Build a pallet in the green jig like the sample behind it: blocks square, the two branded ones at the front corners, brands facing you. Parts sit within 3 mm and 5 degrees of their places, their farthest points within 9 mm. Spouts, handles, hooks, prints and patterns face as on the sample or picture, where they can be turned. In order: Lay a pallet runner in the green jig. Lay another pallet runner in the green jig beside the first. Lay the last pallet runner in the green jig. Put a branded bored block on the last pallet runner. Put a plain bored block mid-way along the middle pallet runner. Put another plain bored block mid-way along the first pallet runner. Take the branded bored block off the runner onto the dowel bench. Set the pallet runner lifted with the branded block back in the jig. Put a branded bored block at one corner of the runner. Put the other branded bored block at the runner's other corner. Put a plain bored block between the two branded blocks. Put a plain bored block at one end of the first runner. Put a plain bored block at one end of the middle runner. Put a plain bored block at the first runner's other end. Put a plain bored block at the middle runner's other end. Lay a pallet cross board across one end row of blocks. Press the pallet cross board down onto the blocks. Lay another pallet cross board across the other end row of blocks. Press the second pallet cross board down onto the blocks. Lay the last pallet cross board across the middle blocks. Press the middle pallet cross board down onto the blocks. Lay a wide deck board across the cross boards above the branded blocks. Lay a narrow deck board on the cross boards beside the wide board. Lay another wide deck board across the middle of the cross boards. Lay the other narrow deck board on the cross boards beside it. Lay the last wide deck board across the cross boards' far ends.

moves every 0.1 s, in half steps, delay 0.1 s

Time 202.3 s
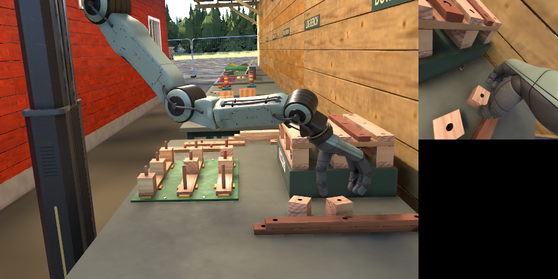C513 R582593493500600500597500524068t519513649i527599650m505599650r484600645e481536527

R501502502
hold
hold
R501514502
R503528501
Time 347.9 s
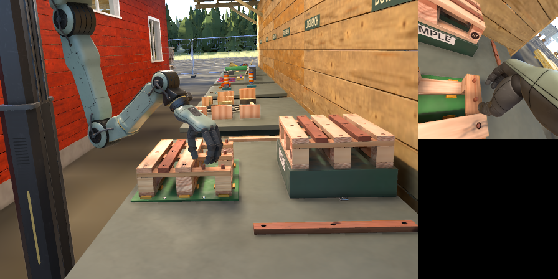C513 R493579536500600501577501436054t520520649i528592650m506593649r484593646e405566589

R527500401497534499500
R527500401497534499500
R526500400497536499500
R527500401498536501500
R525498402498536501500
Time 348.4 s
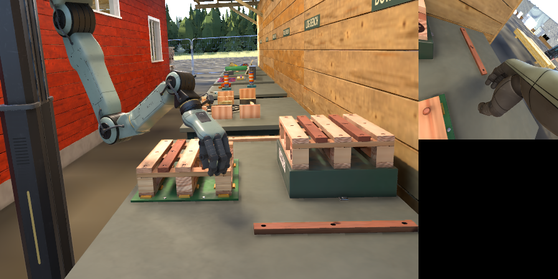C513 R500579508499600501551501414054t520520649i528592650m506593649r484593646e419559576

R527498401497536499500
R527500401497536499500
R525500402497534499500
R526500404497534499500
R524500414497532499500
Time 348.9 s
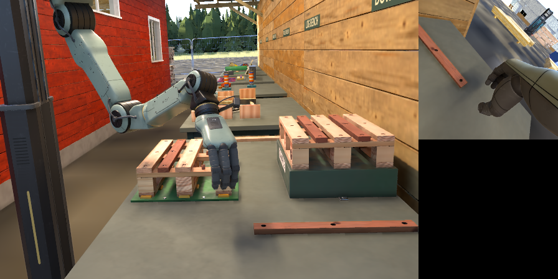C513 R507579480500600502520502402054t520520649i528592650m506593649r484593646e433546561

R520500429497526499500
R514500449497518499500
R510498469497512499500
R505500487
R503500496
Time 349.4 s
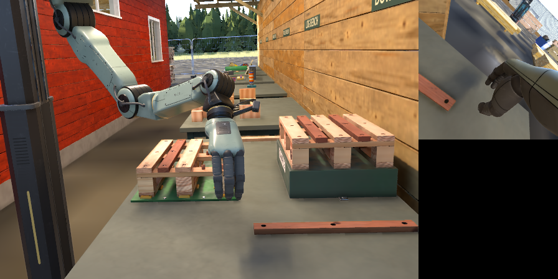C513 R510579467500600501504501400054t520520649i528592650m506593649r484593646e440535553

hold
hold
hold
B506500500
B516500500
B526500500
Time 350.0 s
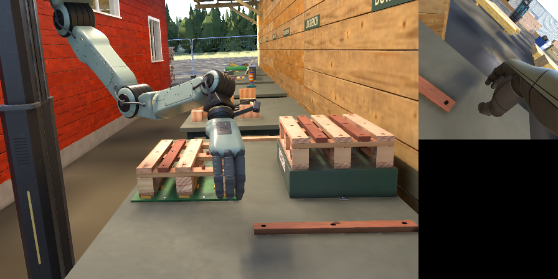C513 R511579467501600500504500400054t520520649i528592650m506593649r484593646e443535553

B536500500
B544500501
B550500501
B554500500
B556500500
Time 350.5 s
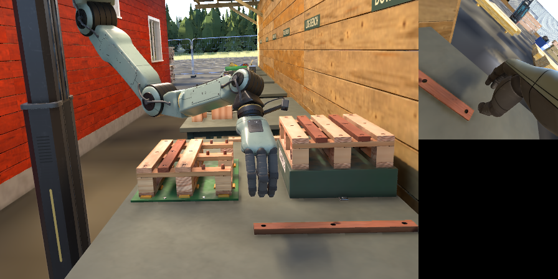C513 R535579470500600500504500400054t520520649i528592650m506593649r484593646e468535556

B556500500
B554500500
B549500500
B542500500
B534500500
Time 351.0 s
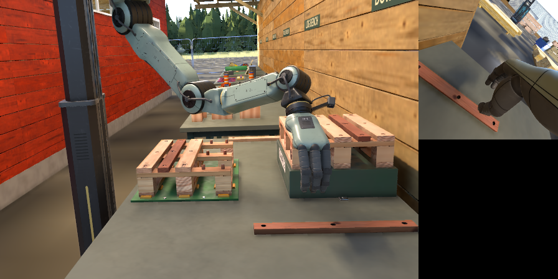C513 R565580474500600500504500400054t520520649i528592650m506593649r484593646e497535560

B525500500
B514500500
hold
hold
R494514501 B500500500
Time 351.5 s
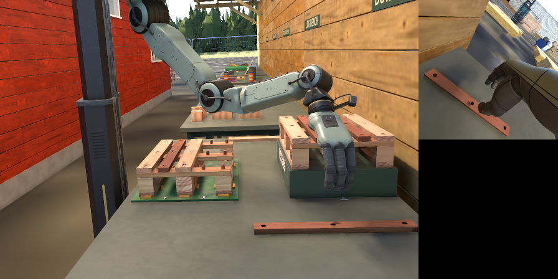C513 R574580475500600500504500400054t520520649i528592650m506593649r484593646e504535561

R496534500
R498554501
R500562500
R498560501
R498552501
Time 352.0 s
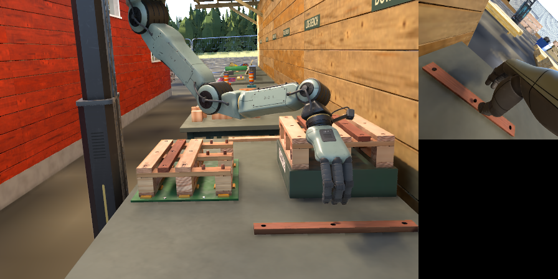C513 R573592475500600501504501400054t520520649i528592650m506593649r484593646e503537561

R498540501
R501528502
R500518500
R500510500
hold
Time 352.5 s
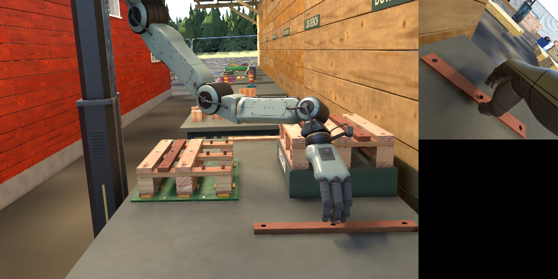C513 R573601475500600501504501400054t520520649i528592650m506593649r484593646e503537561

hold
hold
hold
R502510499
R504522500498500501500
R504528500
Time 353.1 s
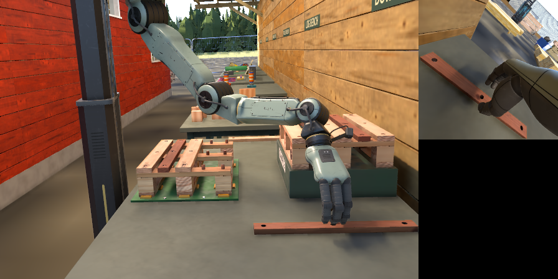C513 R573603475500600500504500400054t520520649i528592650m506593649r484593646e503536561

R503530501t500501500i500498500m500499500r500498500
R500524500t500505500i500495500m500495500r500494500
R498516501t500508500i500491500m500492500r500491500
R498508501t500511500i500490500m500490500r500490500
R500504500t500511500i500489500m500490500r500490500
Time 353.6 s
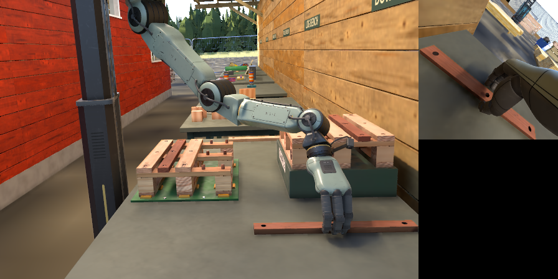C513 R574609475500600500504500400041t520526649i528585650m506586649r484586646e504535561

Rt500510500i500489500m500490500r500490500
R500502500t500500499i500498499m500497500r500495500
Rt501513496i499492497m500500499r500497499
Rt503528491i499486495m500497497
Rt504537487i499480494m500493497r500496499
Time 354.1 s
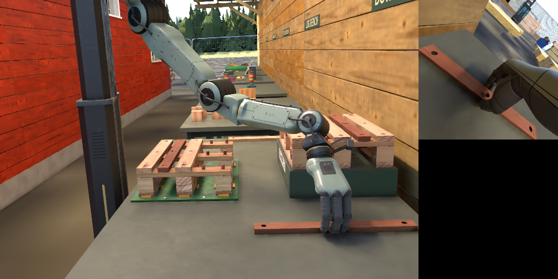C513 R574609475500600500504500400032t520529649i527580650m505580649r484577646e504535560

Rt503535488r500495499
R500488500t503535488i499479493
R500466500m500492497r501494498
R500440500
R500420500
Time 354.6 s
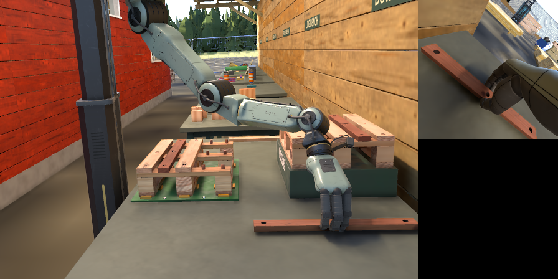C513 R574605475500600500504500400030t520531648i526581650m505579649r484576646e503537561

R500414500
R500420500
R500436500
R502456499
R500478500
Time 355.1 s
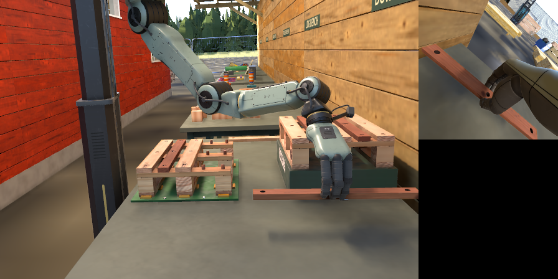C513 R574584475500600499504499400030t520531648i526581650m505579649r484576645e503536561

R500496500
R500504500
hold
hold
hold
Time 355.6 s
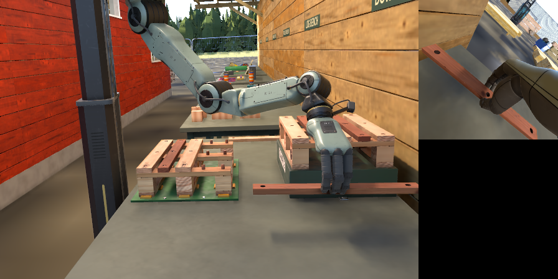C513 R574583475500600500504500400030t520531648i526581650m505579649r484576645e503536561

Rt501534488m501493498r500496499 B497500500
B488500500
B476500500
B464500500
B455500499
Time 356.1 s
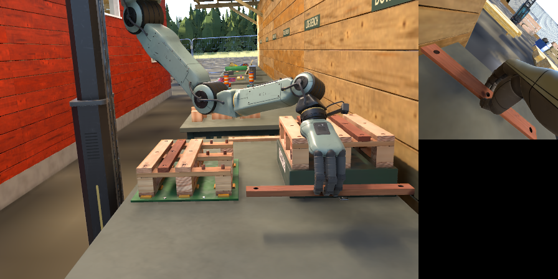C513 R565584474499600500504500400030t520531648i526581650m505579649r484577646e494536560

B449500499
B448500499
B450500500
B455500500
B462500500
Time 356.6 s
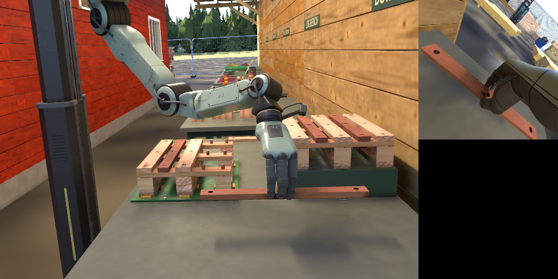C513 R536583470500600500504500400030t520531648i526581650m505579649r484577646e466536557

B473500500
B486500500
hold
hold
hold
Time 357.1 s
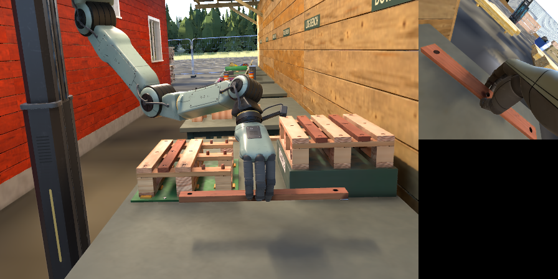C513 R529584469500600500504500400030t520531648i526581650m505579649r484577646e458536556

hold
hold
hold
hold
hold
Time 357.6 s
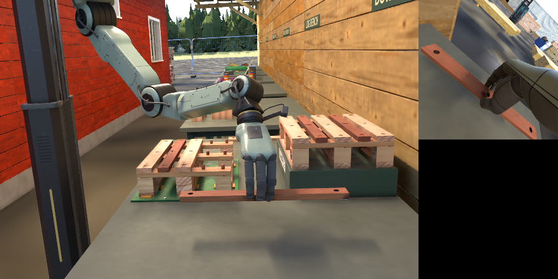C513 R529583469500600500504500400030t520531648i526581650m505579649r484577646e459536556

hold
hold
R488496521500492500500
R477494541500486500500
R469494556500480500500
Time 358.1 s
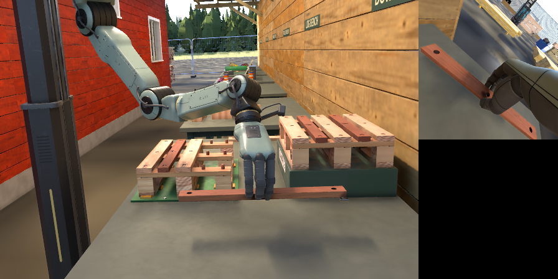C513 R526583474500600500509500400030t520531648i526581650m505579649r484577646e455541559

R463490563500478500500t500534488i501479493r501495498
R460490570500476500500
R459490577501472502500
R453492584503470501500
R449490590503468501500
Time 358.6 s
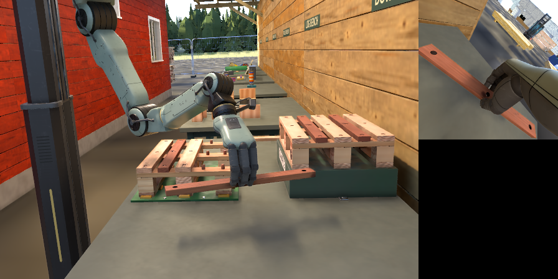C513 R515580494500600499534499406030t519531648i528580650m506579649r484578646e440556573

R447488593503466501500
R447488595503464501500
R448490597501464502500
R451490598501464502500
R456488600503464501500
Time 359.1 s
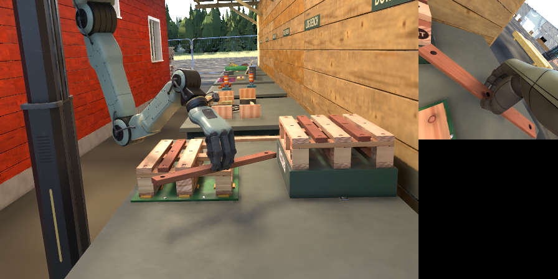C513 R501577520500600498563498422030t519531648i528580650m506579649r484578646e422566588

R465488600503464501500
R474488600503462501500
R484488602503462501500t502534488i499480494m500492497r500494498
R492488601503462501500
R498488600503462501500
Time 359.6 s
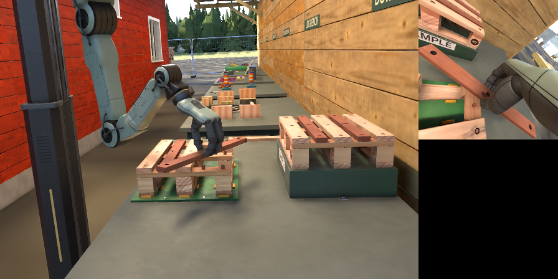C513 R494574548501600498586498449030t519531648i528580650m505579649r484578646e410569599

R500488599503462501500
R501488601503462501500
R501488601503462501500
R500492599503462501500
R500498595503462501500
